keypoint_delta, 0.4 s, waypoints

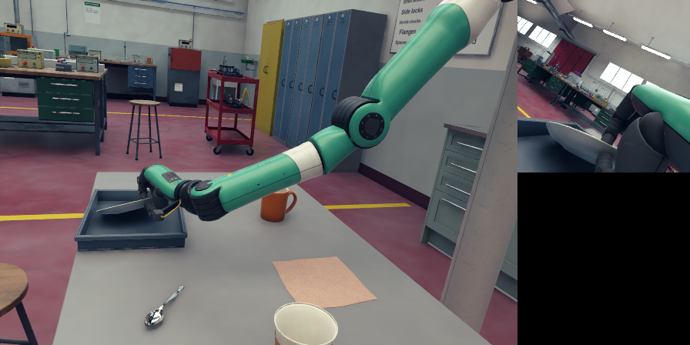R -260 378 909, -46 73 51, -49 -69 53, 0, tips 24 37 134, 29 57 132, 9 56 79. Camera 457, 3 29 96, 99 -10 0

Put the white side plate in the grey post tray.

R499514501514516484512519486t502516493i504484486m500500500
